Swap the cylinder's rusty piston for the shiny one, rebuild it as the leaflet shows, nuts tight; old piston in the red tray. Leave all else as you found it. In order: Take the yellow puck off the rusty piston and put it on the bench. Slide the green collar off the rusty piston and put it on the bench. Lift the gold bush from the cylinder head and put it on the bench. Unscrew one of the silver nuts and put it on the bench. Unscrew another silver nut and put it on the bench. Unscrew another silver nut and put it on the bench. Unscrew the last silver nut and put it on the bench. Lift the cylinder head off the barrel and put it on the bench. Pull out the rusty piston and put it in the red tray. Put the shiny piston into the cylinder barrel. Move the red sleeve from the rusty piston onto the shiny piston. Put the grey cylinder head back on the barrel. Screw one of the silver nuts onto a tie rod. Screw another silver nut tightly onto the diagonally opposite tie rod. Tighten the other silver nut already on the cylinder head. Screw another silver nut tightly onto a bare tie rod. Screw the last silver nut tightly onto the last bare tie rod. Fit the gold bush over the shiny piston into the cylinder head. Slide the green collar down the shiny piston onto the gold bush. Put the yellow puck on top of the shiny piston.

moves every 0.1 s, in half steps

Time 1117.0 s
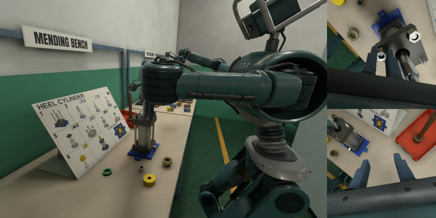C517 R500532484445577467448500586049e596507535 L486562411500600500448500586017e499513337

L501504502500548500500
L501504502500594500500
L501504502499612498500
L501504502499612498500
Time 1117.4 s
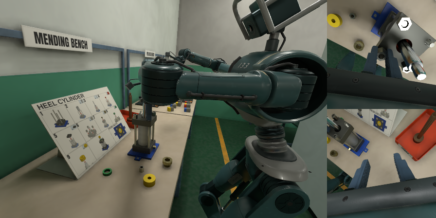C517 R500532484445577467448500586049e596507535 L486562411500600500489500599017e499513337

L501504502499614498500
L501504502499614498500e501496497
L500504500499614498500
L500502500499614498500
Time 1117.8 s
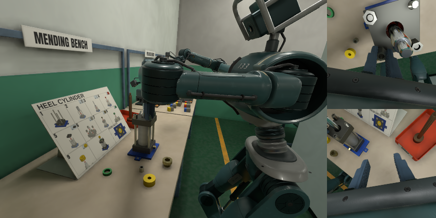C517 R500532484445577467448500586049e596507535 L486562411499600501574500567017e499512337

L500502500497614499500
L500502500497614499500
L499502498497614499500
L499502498497612499500
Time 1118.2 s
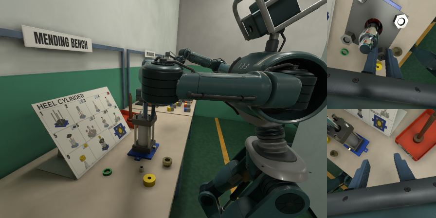C517 R500532484445577467448500586049e596507534 L486562411500600501599500489017e499513337

L497502499497612499500
L497502499497612499500
L497502499498612501500
L497502499498614501500
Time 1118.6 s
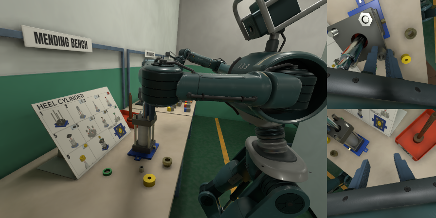C517 R500532484445577467448500586049e596507534 L486562411500600501559501419017e499514337

L496502500498614501500
L496502500498612501500
L496502500498612501500
L496502502498612501500
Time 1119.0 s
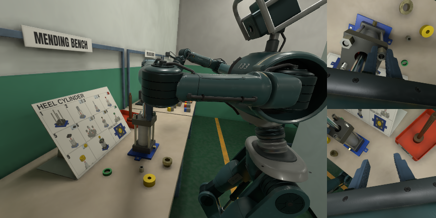C517 R500532484445577467448500586049e596507535 L487562411501600501479501402017e499514337

L496502502498612501500
L496502502498604501500
L496502502498566501500
L497502503499524503510
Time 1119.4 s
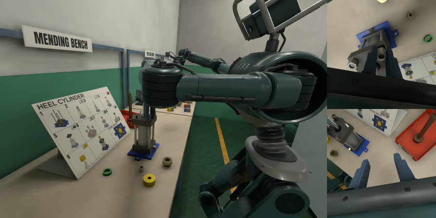C517 R500532484445577467448500586049e596507535 L486562410501600500421501439017e499514337

L497500503
L498498501498492501500
L500496500500454500500e500492500
L500498500500412500500
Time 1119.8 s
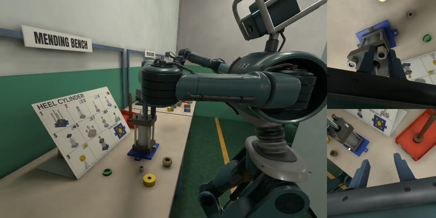C517 R500532484445577467448500586049e596507535 L486562411500600500429500429027e498513337

L500500500500390500500
L500502500500386500500
L500500500501388502500
L500498500501388502500
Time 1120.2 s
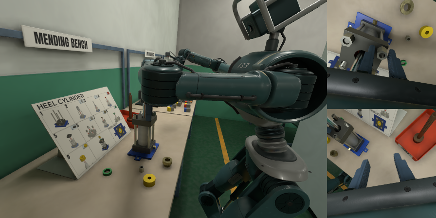C517 R500532484445577467448500586049e596507535 L486562411500600500503500400027e499513337

L500498500500386500500
L500500500500386500500e501494497
L500502500500388500500
L500500500501388502500
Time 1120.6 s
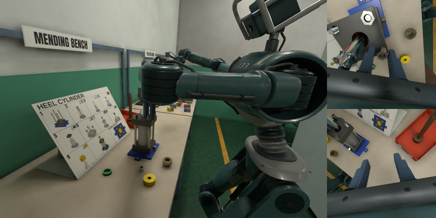C517 R500532484445577467448500586049e596507535 L486562411500600500576500435027e498513337

L500500500501386502500
L500500500501388502500
L500500500500388500500
L500500500500388500500
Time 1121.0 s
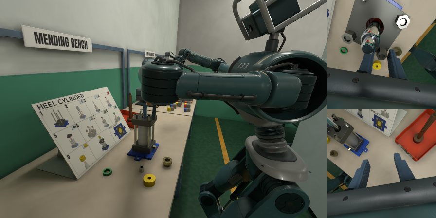C517 R500532484445577467448500586049e596507535 L486562411500600500599500514027e499513337

L500500500500386500500
L500500500501388502500
L500500500501388502500e500494500
L500500500500388500500
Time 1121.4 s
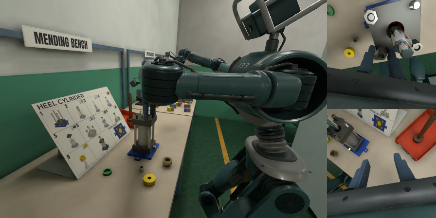C517 R500532484445577467448500586049e596507535 L486562411500600500556500583027e499512337

L500500500500386500500
L500502500500396500500
L500500500500434500500
hold
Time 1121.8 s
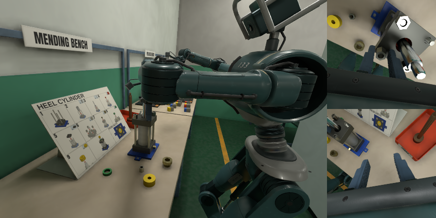C517 R500532484445577467448500586049e596507535 L486562411500600500490500599027e499512337

L500500500500496500500
L500500500500500500473
hold
hold
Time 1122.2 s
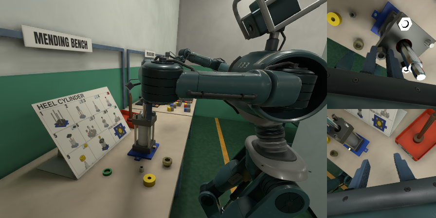C517 R500532484445577467448500586049e596507535 L486562411500600500488500599018e499512337

hold
hold
hold
L501500502500542500500
L501500502500586500500
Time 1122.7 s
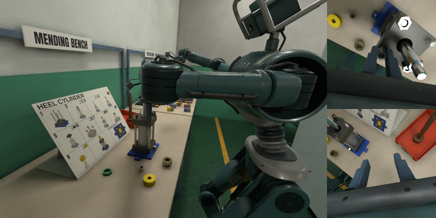C517 R500532484445577467448500586049e596507535 L486562411500600500499500600017e499512337

L500500500500602500500
L500500500500602500500
L500500500500604500500
L500500500500604500500
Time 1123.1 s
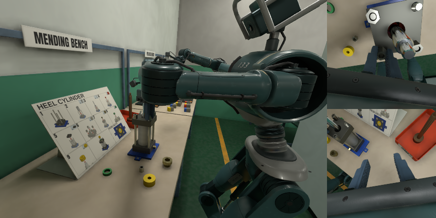C517 R500532484445577467448500586049e596507535 L486562411500600500569500572017e499513337

L500500500499602498500
L500500500499602498500
L498500501499602498500
L498500501499604498500
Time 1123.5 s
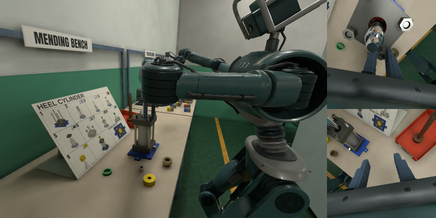C517 R500532484445577467448500586049e596507535 L486562411500600500600500505017e499513337

L498500501499604498500
L498500501499604498500
L497500499497602499500
L497500499497602499500
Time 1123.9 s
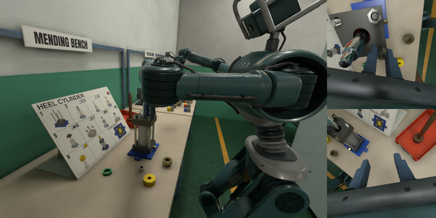C517 R500532484445577467448500586049e596507535 L486562411500600501575501434017e499513337

L498500501497602499500
L498500501497602499500
L498500501497602499500
L496498502497604499500
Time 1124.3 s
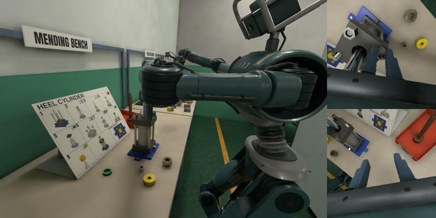C517 R500532484445577467448500586049e596507535 L486562411500600501509501400017e499514337

L496498502498604501500
L496498502498602501500
L496498502498602501500
L496498502498596501500
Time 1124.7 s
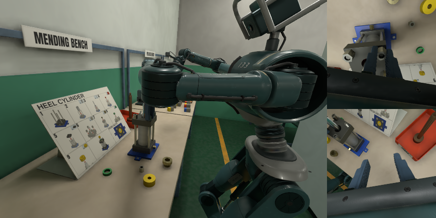C517 R500532484445577467448500586049e596507535 L486562411500600500438500422017e499514337

L496498502498560501500
L497498503498522501510
L497500503
L497500503498492501500
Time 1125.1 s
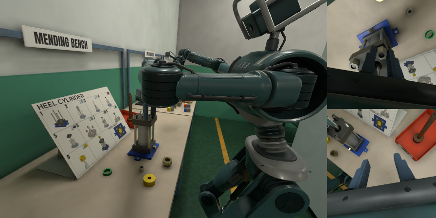C517 R500532484445577467448500586049e596507535 L486562411500600500419500442026e499514337

L500502500500452500500
L502500499500410500500e499494498
L500500500500392500500
L500500500500388500500
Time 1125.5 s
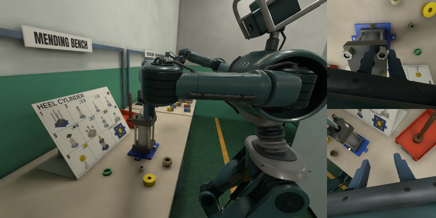C517 R500532484445577467448500586049e596507535 L486562411500600500460500408027e498513337

L500500500500386500500
L500500500500388500500
L500500500501388502500
L500500500501388502500
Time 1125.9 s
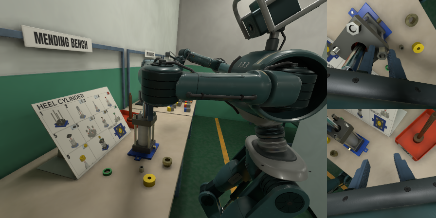C517 R500532484445577467448500586049e596507535 L486562411500600500542500409027e499513337

L500500500500388500500
Re500502500 L500500500500388500500e500494500
L500500500500386500500
L500498500501386502500
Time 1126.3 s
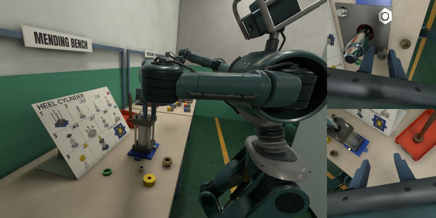C517 R500532484445577467448500586049e596507535 L486562411500600500595500470027e499513337

L500500500501388502500
L500500500500388500500
L500500500500386500500
L500500500500386500500
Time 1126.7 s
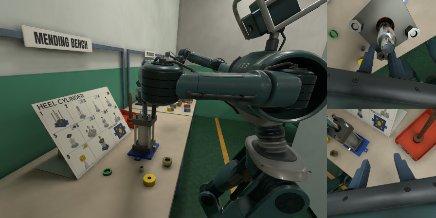C517 R500532484445577467448500586049e596507535 L486562411500600500586500551027e498513337

L500500500501388502500
L500500500501388502500e500496500
L500500500500388500500
L500500500500396500500
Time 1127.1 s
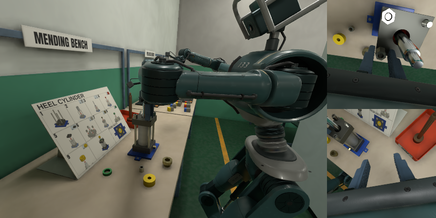C517 R500532484445577467448500586049e596507535 L486562411500600500520500598027e499512337

L500502500500432500500
hold
hold
L500500500500500500473
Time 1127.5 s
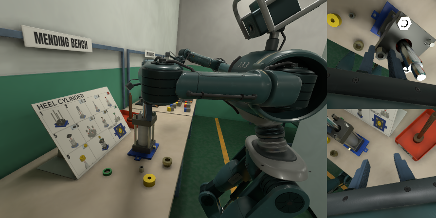C517 R500532484445577467448500586049e596507535 L486562411500600500490500599027e498513337

hold
hold
hold
hold
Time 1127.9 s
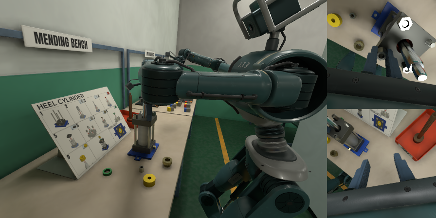C517 R500532484445577467448500586049e596507535 L486562411500600500489500599017e499513337

hold
L501500502500544500500
L501500502500586500500
L501500502500602500500
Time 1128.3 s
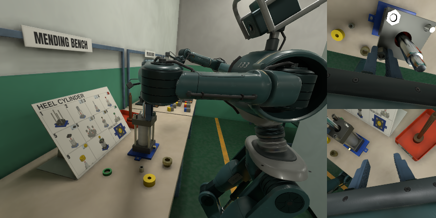C517 R500532484445577467448500586049e596507535 L486562411500600500529500596017e499513337

L501500502499602498500
L501500502499602498500
L501500502499602498500
L500498500499602498500
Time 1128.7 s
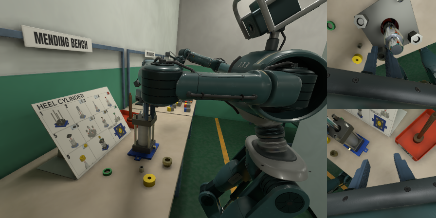C517 R500532484445577467448500586049e596507535 L486562411500600500587500549017e499513337

L500498500499602498500
L500498500499604498500
L498498501499602498500
L498498501497602499500
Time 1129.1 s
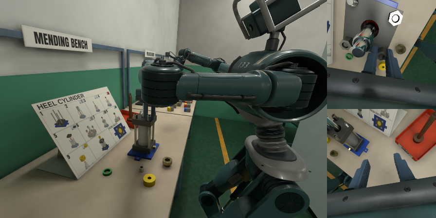C517 R500532484445577467448500586049e596507535 L486562411500600501597500475017e499513337

L498498501497602499500
L498498501499602498500
L498498501500602500500
L498498501498602501500
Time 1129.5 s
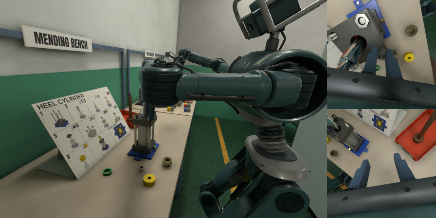C517 R500532484445577467448500586049e596507535 L486562411500600501553500415017e499514337

L498498501497602499500
L498498501497602499500
L496498502500602500500
L496498502500602500500
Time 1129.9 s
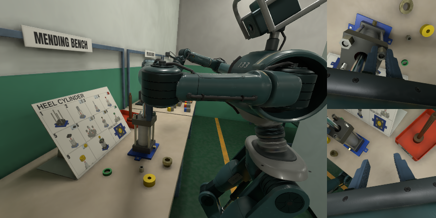C517 R500532484445577467448500586049e596507535 L486562411500600501489501401017e499514337

L496498502498602501500
L497498503498602501500
L497498503497596499500
L497498503498560501500
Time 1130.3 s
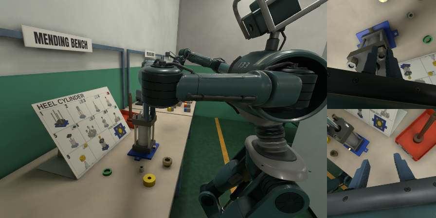C517 R500532484445577467448500586049e596507535 L486562411500600500421500439017e499514337

L497498503498522501510
hold
L499500503500492500500
L500502500500452500500
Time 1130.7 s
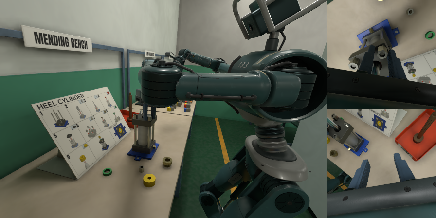C517 R500532484445577467448500586049e596507535 L486562411500600500419500441027e498514337

L499502498500410500500
L500500500500390500500e498494501
L500500500500388500500
L500500500500388500500
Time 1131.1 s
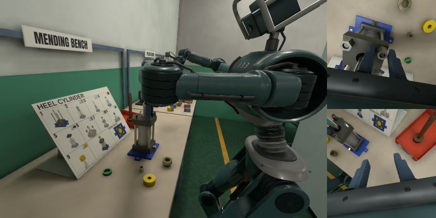C517 R500532484445577467448500586049e596507535 L486562411500600500491500400027e498513337

L500500500500388500500
L500500500500388500500
L500500500501386502500
L500500500501388502500
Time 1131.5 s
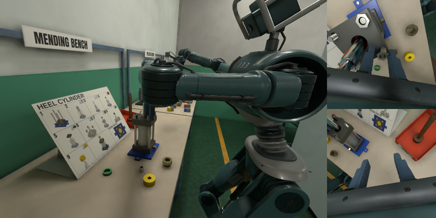C517 R500532484445577467448500586049e596507535 L486562411500600500568500426027e499514337

L500500500500388500500
L500500500500388500500e498494501
L500500500500386500500
L500498500501386502500
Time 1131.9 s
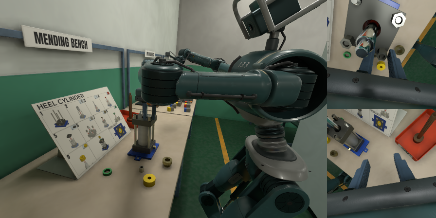C517 R500532484445577467448500586049e596506535 L486562411500600500600500491027e498513337

L500500500500388500500
L500500500500388500500
L500500500500388500500
L500500500501388502500
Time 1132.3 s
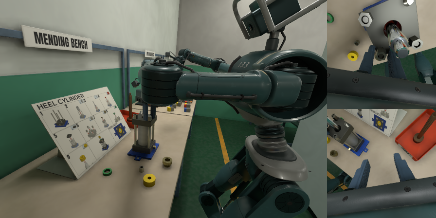C517 R500532484445577467448500586049e596507535 L486562411500600500567500575027e498513337

Re500502500 L500500500501386502500e500494500
L500500500500386500500
L500500500500394500500
L502500499500434500500
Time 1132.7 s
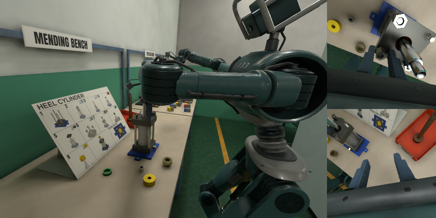C517 R500532484445577467448500586049e596507535 L486562411500600500495500600027e499513337

L502500499500476500500
hold
L500500500500500500473
hold
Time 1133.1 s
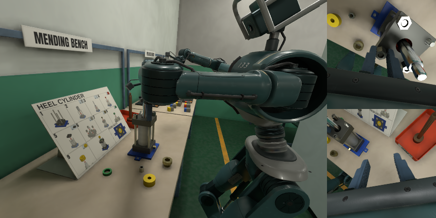C517 R500532484445577467448500586049e596507535 L486562411500600500490500599018e499513337

hold
hold
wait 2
L499500503500544500500
L499500503500586500500
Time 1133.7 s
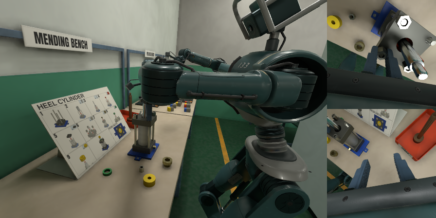C517 R500532484445577467448500586049e596507535 L486562411500600500502500600017e499513337

L499500503500602500500
L499500503499604498500
L499500503499604498500
L499500503499604498500
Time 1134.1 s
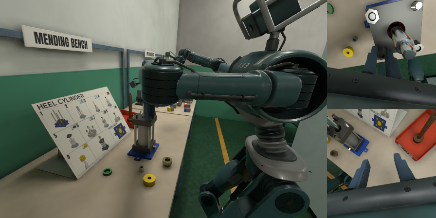C517 R500532484445577467448500586049e596507535 L486562411500600501570500572017e499513337

L499500503499604498500
L499500503499602498500
L499500503497604499500
L499500503497606499500
